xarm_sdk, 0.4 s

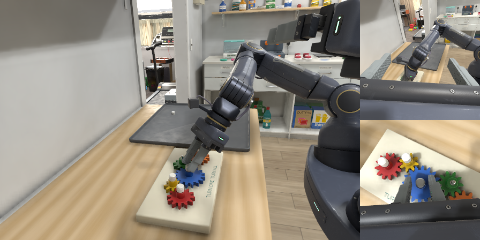R 510 80 75, 51 32 -80, 53 -85 -1, 32. L 289 243 392, 38 -92 -13, -92 -35 -20, 110. Camera 389 637 424, 23 -90 -36, -97 -23 -4
right.set_servo_cartesian([509.6, 79.6, 74.8, -179.6, -36.9, 31.9])
right.set_gripper_position(244)
left.set_servo_cartesian([289.4, 242.7, 391.5, -123.8, -76.1, -124.6])
left.set_gripper_position(850)

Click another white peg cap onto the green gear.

right.set_servo_cartesian([501.2, 71.3, 98.8, -179.6, -36.8, 31.9])
left.set_servo_cartesian([289.9, 242.7, 391.4, -123.9, -76.1, -124.5])
